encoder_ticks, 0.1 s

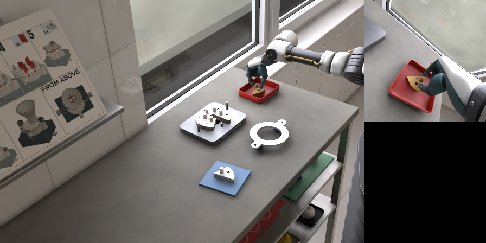R joints 23 46 57 40 -52 3, 474 -652 38, 0 0 -100, 90 -44 0, 12, tips 15 28 124, 15 66 126, 7 43 69, -10 41 62, -22 40 55. Torso joints 448. Base. Camera 272 897 972, 26 -78 -57, -96 -26 -8
2307,2577,2699,2500,1460,2087,12,15,28,124,15,66,126,7,43,69,-10,41,62,-22,40,55,448,0,0,2048

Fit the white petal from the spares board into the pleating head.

2294,2593,2735,2505,1439,2109,11,15,28,124,16,66,125,7,42,71,-10,41,65,-21,40,58,448,0,0,2048
